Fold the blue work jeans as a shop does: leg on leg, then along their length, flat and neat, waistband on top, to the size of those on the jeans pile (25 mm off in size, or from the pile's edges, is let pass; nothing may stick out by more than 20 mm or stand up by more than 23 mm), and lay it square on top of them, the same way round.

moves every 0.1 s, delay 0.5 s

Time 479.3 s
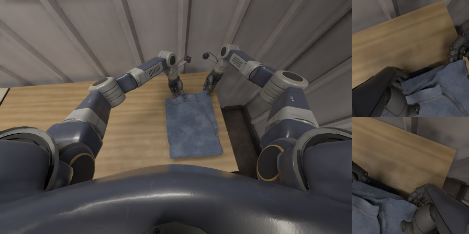C566 R548652358474563427498576565047t515516624i521578626m504578625r487579622l473580609e586578306 L511651350540563433511425435049t515484624i521420625m504422625r487421622l472420609e438589310 E500566

hold
R499499500 L499499501i500501500
R499499502e494497503 L499499503
R499499504501500500500e493496505 L499499506501500500500
R500499506502500500500 L498499508502500500500
R501499507502500500500 L498499509502500500500i499500500
R501499508502500500500 L498499510502500500500
R501499508502500500500 L497499511502500500500i500499500
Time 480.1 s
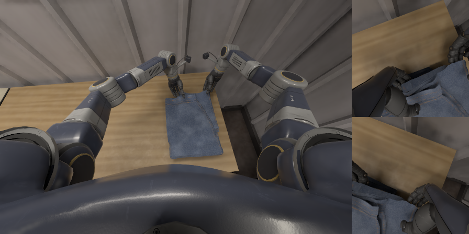C566 R548651359474563427498576565047t515516624i521578626m504578625r487579622l473580609e586578307 L511651351540563433511424435047t515484624i521423625m504422625r487421622l472420609e439589311 E500566

R502498508503500500500 L497499511502500500500
R503498508 L498498511502500500500
R503497508502500500500 L498498510502500500500
R503497507 L497499509502500501500
R503497506502500500500 L497498508502500501500
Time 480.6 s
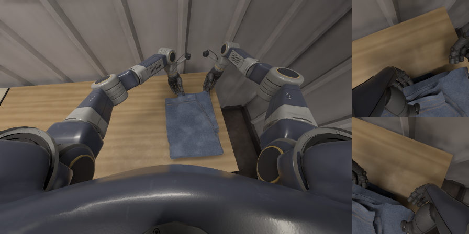C566 R548652364474565429498574568047t515516624i521578626m504578625r487579622l473580609e582577309 L510651357539565435511427433047t515484624i521423625m504422625r487421622l472420609e442587312 E500566

R502498504 L498498506
R501498502 L499499504501500500500
L499499501
hold
hold
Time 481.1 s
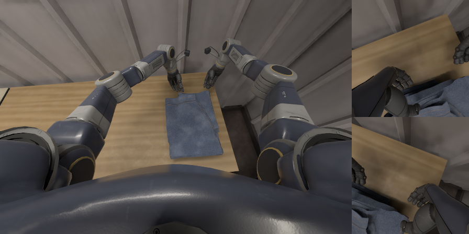C566 R551651369474567431498571570047t515516624i521578626m504578625r487579622l473580609e578576311 L509651364539567437511429431047t515484624i521422625m504422625r487421622l472420609e446584313 E500566

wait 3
R500499497
hold
hold
R499499497
hold
L498499498
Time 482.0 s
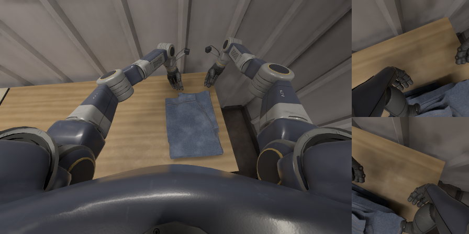C566 R551651370474568431498571571047t515516624i521578626m504578625r487579622l473580609e576576311 L509651365539568438511429430047t515484624i521422625m504422625r487421622l472420609e448583313 E500566

R499498498 L494498498500499499500
R497497497 L489498498500497497500
R494496496 L485497497500495496500e477504496
R492495496 L481495495500493496500e471505494
R490495495 L478495495501491496500e468508491
